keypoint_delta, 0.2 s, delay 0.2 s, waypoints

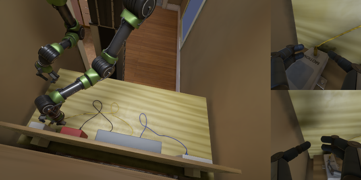R -486 808 497, -4 97 -23, 99 0 -17, 24, tips 0 -21 130, 12 20 130, -12 20 131. L -432 873 243, -54 84 -4, 83 52 -18, 59, tips 0 39 137, 12 -38 138, -12 -37 138. Base. Camera 955, 9 87 49, 100 -10 0

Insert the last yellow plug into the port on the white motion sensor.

R500500500495500501504500499t500500500i500501500m500500500 L592461506546507485526529491t500500500i500500500m500500500 B500500500
